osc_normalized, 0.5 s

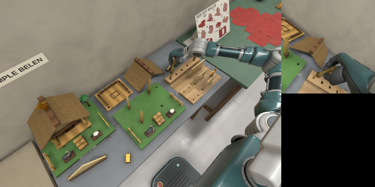R 556 -359 183, 0 0 -100, 100 -1 0, 5, tips 15 36 124, 24 56 125, 6 56 125, -10 40 57, -21 38 54. Base. Camera 213 198 897, 39 -33 -86, -67 -74 -2

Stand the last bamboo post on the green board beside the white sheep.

[-0.272, 0.525, 0.010, 0.000, 0.000, 0.000, 1.00, 0.000, 0.000, 0.000, 0.000, 0.000, 0.000, 0.000, 0.000, 0.000, 0.000, 0.000, 0.000, 0.000, 0.000, 0.000, 0.000, 0.000, 0.000]
